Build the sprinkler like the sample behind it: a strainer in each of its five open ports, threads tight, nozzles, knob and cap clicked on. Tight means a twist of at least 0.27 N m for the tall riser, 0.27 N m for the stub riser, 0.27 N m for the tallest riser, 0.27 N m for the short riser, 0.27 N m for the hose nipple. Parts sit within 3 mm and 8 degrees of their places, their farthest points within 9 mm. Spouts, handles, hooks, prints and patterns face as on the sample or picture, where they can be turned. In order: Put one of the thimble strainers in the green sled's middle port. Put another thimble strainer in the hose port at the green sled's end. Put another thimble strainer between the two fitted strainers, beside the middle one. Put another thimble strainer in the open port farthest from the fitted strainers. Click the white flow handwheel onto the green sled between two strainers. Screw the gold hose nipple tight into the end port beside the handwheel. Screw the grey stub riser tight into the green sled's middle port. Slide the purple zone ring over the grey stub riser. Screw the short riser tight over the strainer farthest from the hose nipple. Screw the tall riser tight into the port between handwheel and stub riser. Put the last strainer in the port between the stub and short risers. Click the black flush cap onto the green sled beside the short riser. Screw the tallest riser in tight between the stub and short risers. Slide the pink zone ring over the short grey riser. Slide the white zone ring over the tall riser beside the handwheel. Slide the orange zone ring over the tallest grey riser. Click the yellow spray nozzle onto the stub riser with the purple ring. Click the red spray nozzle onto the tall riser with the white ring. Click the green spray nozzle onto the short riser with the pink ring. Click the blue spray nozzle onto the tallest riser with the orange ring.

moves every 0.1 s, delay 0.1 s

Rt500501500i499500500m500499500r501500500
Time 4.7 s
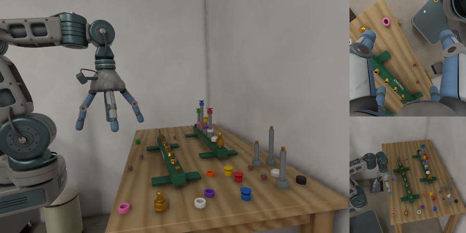C510 R451528404500600500460500592160t500407658i593500658m500593658r407500658e384467375

R500499500t500512500i488500500m500488500r512500500
R500498500
R500498500t500511499i489500499m500489499r511500499
Rt500511499i490500499m500490499r510500499
Rt500512500i489500500m500489500r511500500
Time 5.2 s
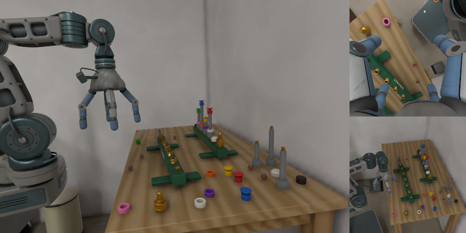C510 R451528404500600500460500592137t500422657i579500657m500579657r421500657e384467376

Rt500512500i488500500m500488500r512500500
Rt500513500i488500500m500488500r512500500
Rt500512500i488500500m500488500r512500500
R500497500t500512500i488500500m500488500r512500500
R500490500t500512500i488500500m500488500r512500500e500491500
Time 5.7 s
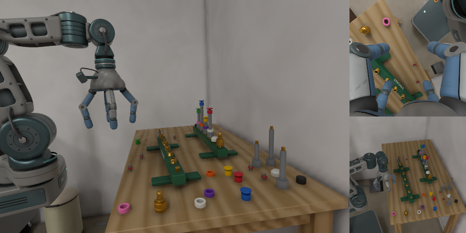C510 R451527404500600500460500592104t500440657i563500658m500563658r437500658e384467376

R500483500t500512500i488500500m500488500r512500500e500482500
R500478500t500512500i488500500m500488500r512500500e500478500
R500477500t500512500i488500500m500488500r512500500e500479500
R500479500t500512500i488500500m500488500r512500500e500479500
R500486500t500512500i488500500m500488500r512500500e500482500
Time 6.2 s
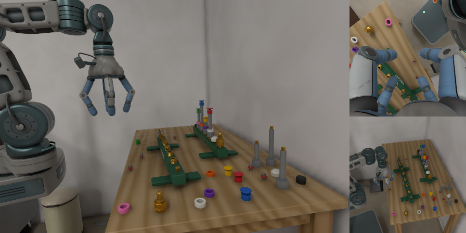C510 R451517404500600500460500592067t500459657i546500658m500546658r454500658e384459376

Rt500512500i487500500m500487500r513500500
Rt500512500i487500500m500487500r513500500
Rt500507500i487500500m500487500r513500500
Rt500505500i489500500m500489500r511500500
Rt500503500i494500500m500494500r506500500
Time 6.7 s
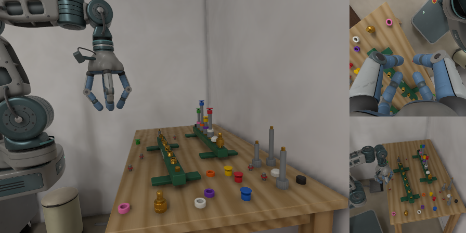C510 R451515403500600500460500592030t500476658i525500658m500525658r475500658e384454376

Rt500503499i497500498m500497498r503500498
R500499502t500503499i496500498m500496498r504500498
R500498507t500501499i498500499m500498499r502500499
R500503513t500498500i501500500m500501500r499500500
R501518522t500497501i503500501m500503501r497500501
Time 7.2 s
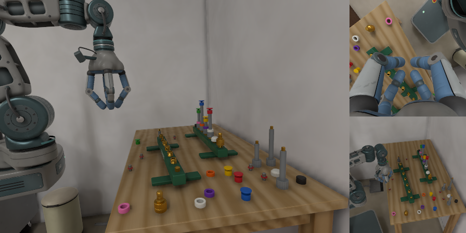C510 R451514406500600500460500592023t500479657i521500656m500521656r479500656e385454376

R501533528
R501540530
R500542529
R500543528
R500544527
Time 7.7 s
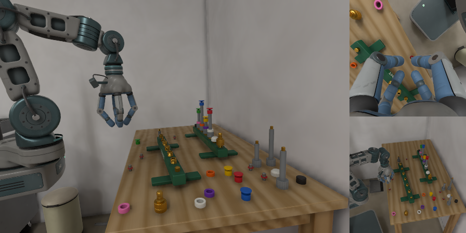C510 R452534420500600500460500592028t500476658i523500657m500523657r477500657e393453380

R500545526
R500545524
R501544521
R501541517
R500533510
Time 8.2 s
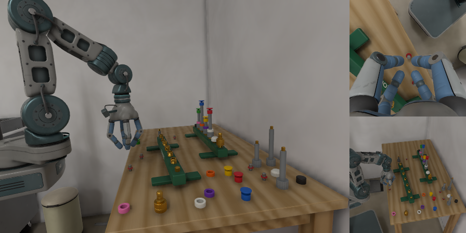C510 R453558433499600500460500592028t500476658i524500657m500523657r476500657e407452393

R500523504e515502510
R500511500
hold
hold
hold
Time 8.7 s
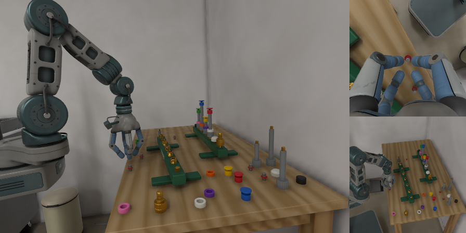C510 R453566435500600500460500592028t500476658i524500657m500524657r476500657e414453398

R500511501
R500522503
R501528503e517508515
R500527501
R500517499
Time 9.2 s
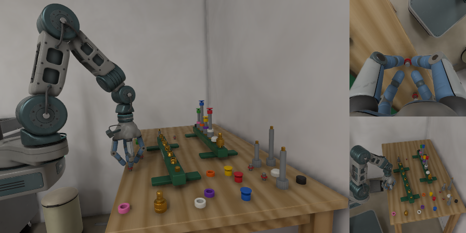C510 R453576436500600500460500592028t500476658i524500657m500524657r476500657e419454403

hold
hold
Rt500506500i495500500m500495500r505500500
Rt500505499i496500499m500496499r504500499
Rt500513494i481500491m500481491r519500491
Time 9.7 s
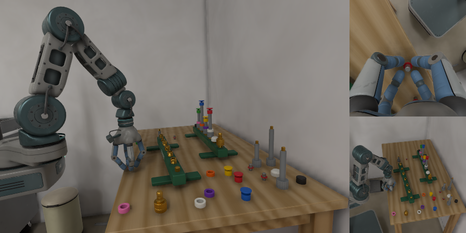C510 R453578436500600500460500592021t500480658i521500657m500521657r479500657e422456405

Rt500505500i496500500m500496500r504500500
hold
Rt500502499i495500498m500495498r505500498
Rt500517490i474500484m500474484r526500484
Rt500527481i460500469m500460469r540500469
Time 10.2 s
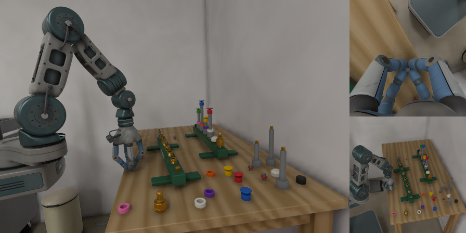C510 R453578436500600500460500592009t500486656i514500655m500514655r486500655e422456405

Ri462500469m500462469r538500469
hold
Ri463500470r537500470
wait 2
R504488502
R510476506
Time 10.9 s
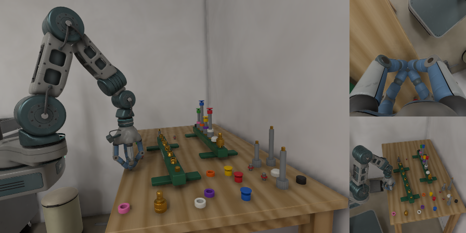C510 R453578436500600500460500592005t500488655i512500655m500512655r488500655e422456405

R521468512
R531465518
R537466522
R539468523
R541471523
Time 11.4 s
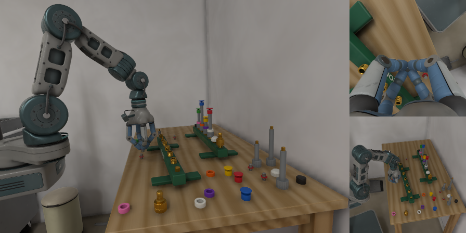C510 R468560444500600500460500592005t500488655i512500655m500512655r488500655e421455404

R542474524
R540482523
R535491520
R522504513
R510513506
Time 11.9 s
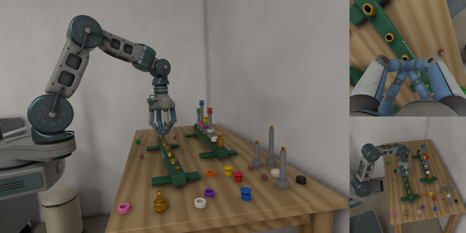C510 R489550454499600500460500592005t500488655i512500655m500512655r488500655e433459414

R503511501
R500505500
hold
hold
R500509500
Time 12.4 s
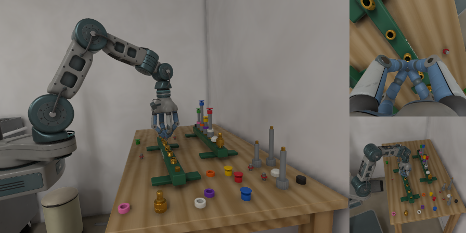C510 R490554455500600500460500592005t500488655i512500655m500512655r488500655e436461417

R500518500
R500518500
R500513500
R500510500
R500509499
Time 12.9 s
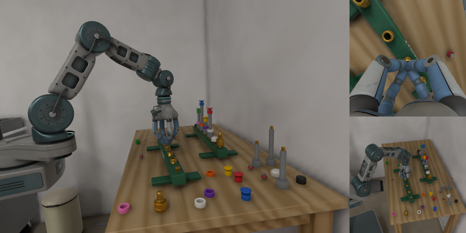C510 R490561455500600500460500592005t500488655i512500655m500512655r488500655e438463418

hold
R500501500
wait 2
R500500500t500513493i479500487m500479487r521500487
Rt500501500i499500500m500501500r499500500
Rt500498500i502500500m500502500r498500500
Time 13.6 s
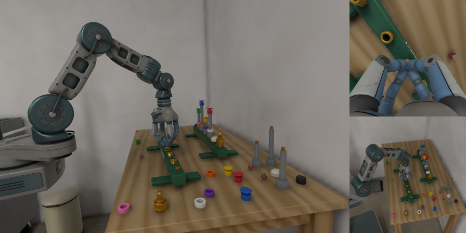C510 R490563455500600500460500592006t500488655i513500655m500513655r487500655e438463419

Rt500496500i504500500m500504500r496500500
Rt500493500i506500500m500506500r494500500
Rt500491501i508500501m500508501r492500501
Ri507500502m500506502r494500502
Rt500497502m500504502r496500502
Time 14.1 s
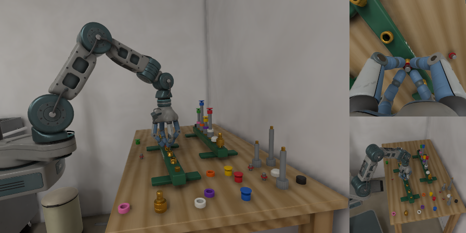C510 R490563455500600500460500592023t500478656i520500656m500521656r479500656e438463419

Rt500499501
hold
Rr499500500
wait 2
R494490502
R486482505
R471482510
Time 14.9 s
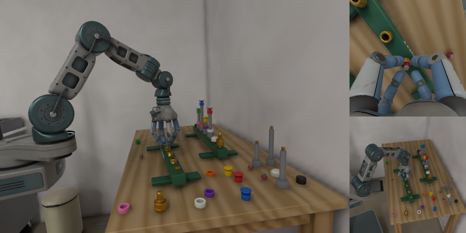C510 R488561456500600500460500592028t500476657i523500657m500524657r476500657e437462418

R459488514
R452497516
R452506516
R458518515
R466527512
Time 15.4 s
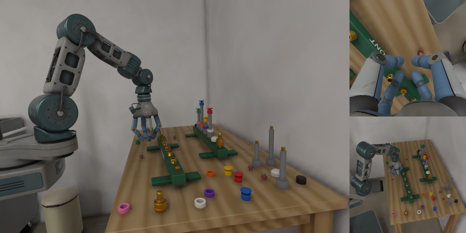C510 R466559464501600500460500592028t500476657i523500657m500524657r476500657e425457417

R480529507e503507512
R492525502e506508509
R499515500
hold
hold
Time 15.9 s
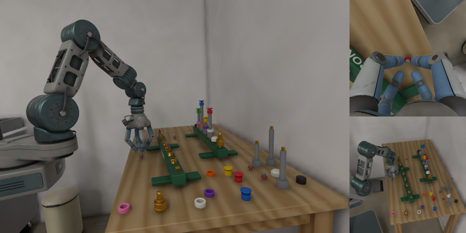C510 R459571467500600500460500592028t500476657i523500657m500524657r476500657e426459423

hold
R500508500
R500515500
R500518500
R500516499
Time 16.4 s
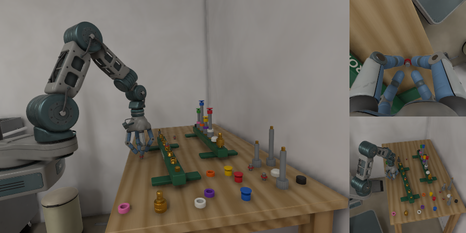C510 R459575467500600500460500592028t500476657i523500657m500524657r476500657e427460424

R500510499
hold
hold
Rt500506500i495500500m500494500r505500500
Rt500505499i496500499m500496498r505500499
Rt500512494i482500491m500481491r519500491
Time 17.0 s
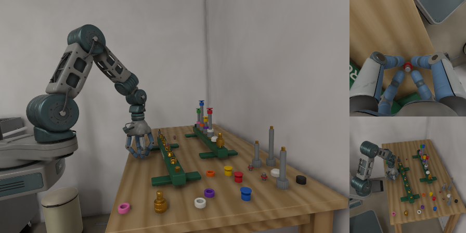C510 R459578467500600500460500592026t500478657i523500657m500523657r477500657e429462427

Rt500504500i496500500m500496500r504500500
Rt500501502
Rt500502499i495500498m500496498r505500498
Rt500517490i474500484m500474484r527500484
Rt500527481i461500469m500461469r540500469
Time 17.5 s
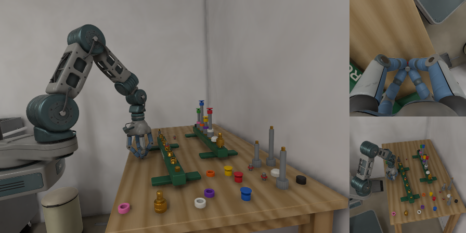C510 R459578467500600500460500592011t500485656i515500656m500515656r485500656e429462427

Ri462500469m500462469r538500469
Rm500463470
Ri463500470
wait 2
R502490504
R504479509
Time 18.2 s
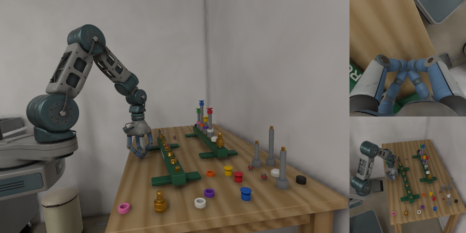C510 R459578467500600500460500592005t500487654i512500654m500512654r488500655e429462427

R508472519
R513470528
R516470535
R517472537
R517474538
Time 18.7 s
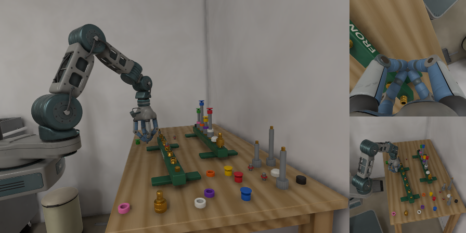C510 R465562481500600500460500592005t500487654i512500654m500512654r488500655e428460429

R518476539
R518478540
R518481540
R516489536
R514497530
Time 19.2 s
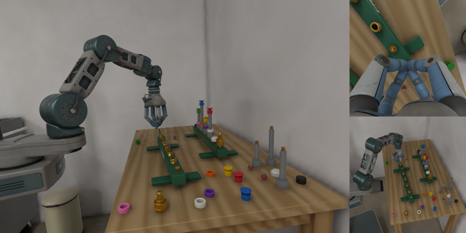C510 R476550501500600500460500592005t500487654i512500654m500512654r488500655e434466444

R509507518
R503514507
R501510501
hold
hold
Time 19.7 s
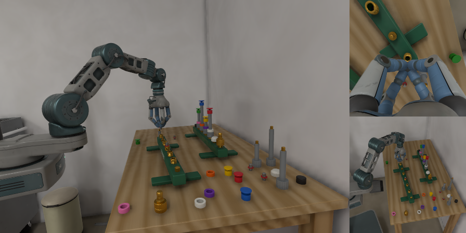C510 R479554508500600500460500592005t500487654i512500654m500512654r488500655e437471452

hold
R500510499
R500519499
R500518499
R499513500t500524484i463500469r538500468
R499511500
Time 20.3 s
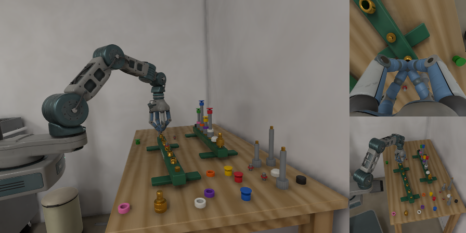C510 R479560507500600500460500592005t500487654i512500654m500512654r488500655e438473453

R500509500
R500506499
hold
hold
Rt500518489i470500479m500471479r530500478
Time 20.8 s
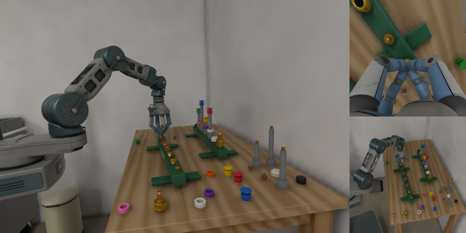C510 R479564508500600500460500592006t500487655i512500655m500512654r488500655e438474453

Rt500506497i489500494m500489494r511500494
Rt500499500i501500500m500501500r499500500
Rt500497500i503500500m500503500r497500500
Rt500496500i504500500m500504500r496500500
hold
Rt500498500
hold
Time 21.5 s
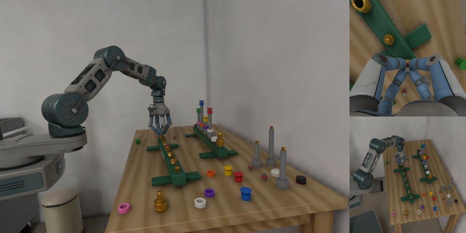C510 R479564507500600500460500592015t500483655i517500655m500516655r483500655e438474453

Rt500498500i503500500m500503500r497500500
Rt500496501i505500501m500505501r496500501
Rt500495502i505500502m500505502r495500502
Rt500496502i504500502m500504502r496500502
Rm500503501
R500498499i502500501m500502501r498500501
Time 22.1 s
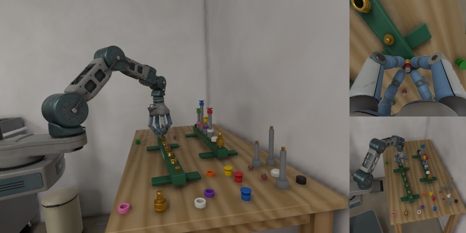C510 R479564507500600500460500592025t500477657i522500656m500522657r478500657e438474453

R497489494500501500500
R493478486500503500500
R487471474500506500500
R481470463500508500500
R478472457500510500500
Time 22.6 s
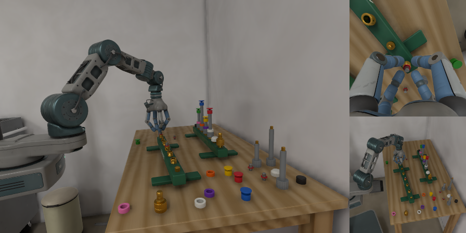C510 R476556501500600500464500593028t500477657i523500657m500524657r477500658e435467447

R477474455500510501500
R477476455499510501500e481482453
R477477454499510501500
R476479453499510501500
R475481454499511501500
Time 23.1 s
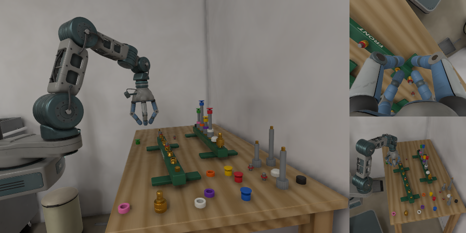C510 R463542478501600501482500598028t500477657i523500657m500524657r477500658e422455422

R475483453499511501500
R477487453500510501500
R481495462500508501500
R486502474499506501500
R493504487
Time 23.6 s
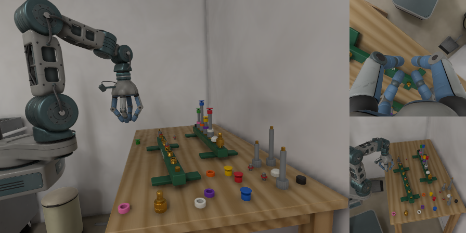C510 R449534454501600501501499600028t500477657i523500657m500524657r477500658e408452397

hold
hold
hold
B503500501
B512500504
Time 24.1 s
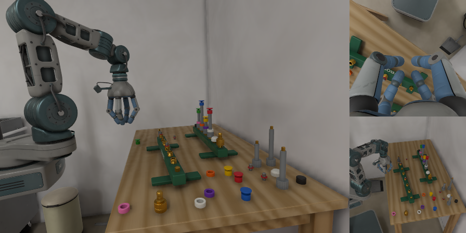C510 R447535451500600500503500600028t500477657i523500657m500524657r477500658e407452395

B525500509
R502501501 B537501515
B547501519
B554501520
B559501520
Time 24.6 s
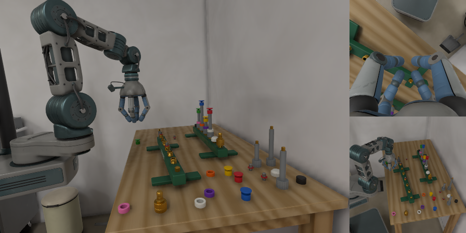C510 R459535462500600500499500600028t500477657i523500657m500524657r477500658e421452404

B561501522
B560501522
B556501521
B549501518
B539501514
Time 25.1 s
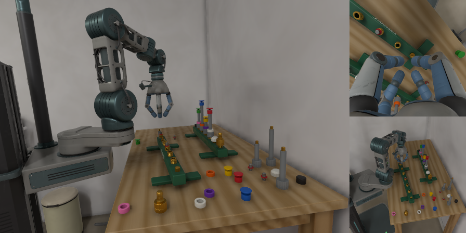C510 R484535485500600500491500600028t500477657i523500657m500524657r477500658e450452424

B528501510
B516500505
hold
hold
hold
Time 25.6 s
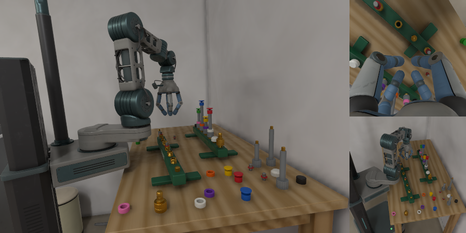C510 R493536495500600500487500599028t500477657i523500657m500524657r477500658e462452433

hold
R501496506
R500493514500501500500
R500502528500502500500
R501514539500502500500
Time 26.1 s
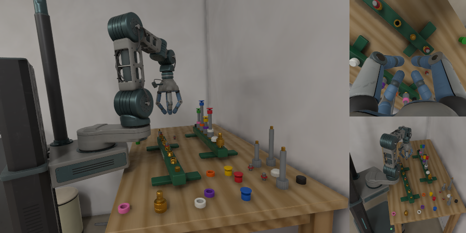C510 R493534497500600500488500599028t500477657i523500657m500524657r477500658e462452435

R502523544500502500500
R501527544500503500500
R501529543501503499500
R501531543501503499500
R501533542501503500500
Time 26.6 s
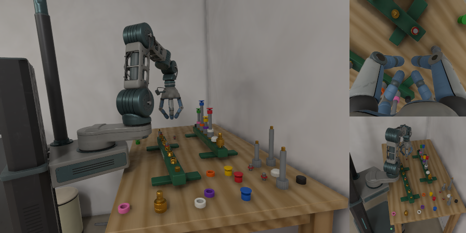C510 R495546520500600499493501600028t500477657i523500657m500524657r477500658e469454458

R502534541501503500500
R502535537
R501535531501502499500
R500531519
R500524507
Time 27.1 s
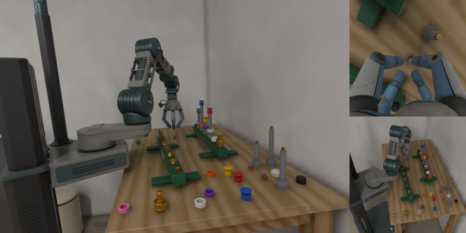C510 R496564540499600499497501600028t500477657i523500657m500524658r477500658e475462483

R501513501
hold
R500500500
hold
R500501500
R500507499
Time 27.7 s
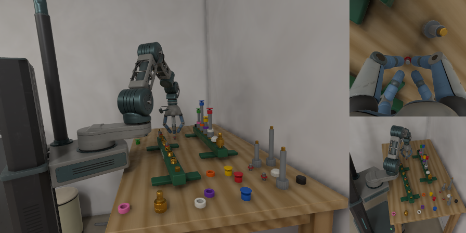C510 R496571542500600500498500600028t500477657i523500657m500524658r477500658e476465487

R499514499
R499517500
R499516500
R500509500
hold
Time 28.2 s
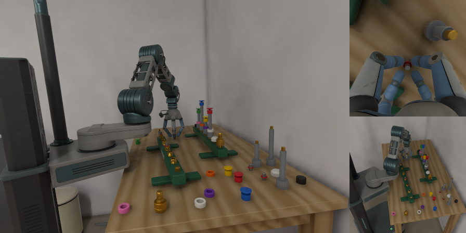C510 R496578542500600500498500600028t500477657i523500657m500524658r477500658e476467490

R500500500
Rt500511500i489500500m500489500r511500500
Rt500506497i489500495m500489495r511500495
Rt500503500i496500500m500496500r504500500
Rt500503501i496500501m500496501r504500501
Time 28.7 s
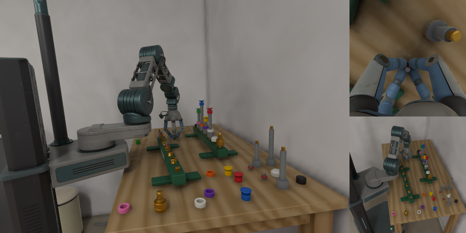C510 R496578542500600500498500600012t500484656i515500656m500515656r485500656e477468490

Rt500501502i504500502m500499502r496500502
Rt500504501m500497501
Rt500504497i492500496m500493496r508500496
Ri491500496
Rt500504497i490500496m500492495r510500496
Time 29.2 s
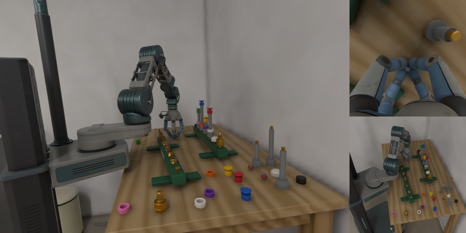C510 R496578542500600500498500600009t500486657i514500656m500514657r486500656e477468490

Rt500505498m500492496r508500497
Rt500506498i491500496m500491495r509500496
Ri490500496m500489495r510500496
Rt500507497i489500495m500488494r511500494
R500494496t500507496i487500494m500487493r513500493
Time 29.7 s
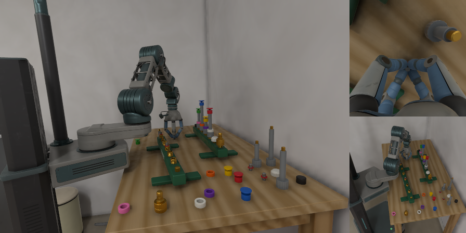C510 R496578542500600500498500600008t500486657i513500656m500513657r487500657e477468490

R499484489t500508496i486500493m500486493r514500493
R498476478t500509495i485500492m500485492r515500492
R497473464i484500491m500484491r516500491
R496474455t500510495i483500490m500483490r517500490
R495475451t500511494i482500489m500482489r518500489
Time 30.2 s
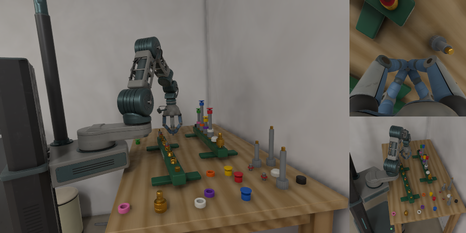C510 R495568531500600500498500600007t500487656i513500657m500513657r487500657e474461479

R495477450i481500489m500481489r519500489
R495479449t500512494i480500488m500480488r520500488
R495480449t500513493i479500487m500479487r522500487
R495481449i478500486m500478486r523500486
R495483448t500514492i476500485m500477485r524500485
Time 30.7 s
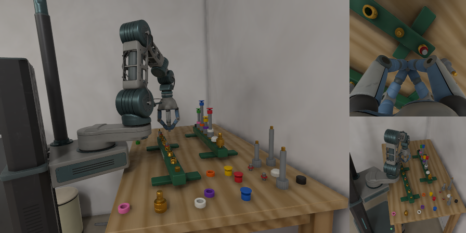C510 R491556503501600501498499600006t500487656i513500656m500513657r487500656e467452450

R494485447i475500484m500476484r525500484
R494489449e487501448
R495494453e489501454
R497501464e492500470
R498511481e498499490
